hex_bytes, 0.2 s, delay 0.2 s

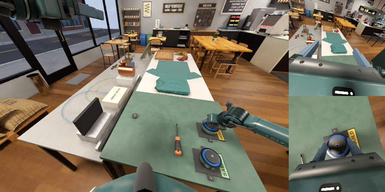R 403 495 367, 14 87 48, 96 0 -29, 64. L -175 -5 375, 47 17 87, 88 -1 -47, 110. Base. Camera 570, 0 62 79, 100 0 0

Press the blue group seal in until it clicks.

7D87F88348058088066AF800800800800800800000800800800
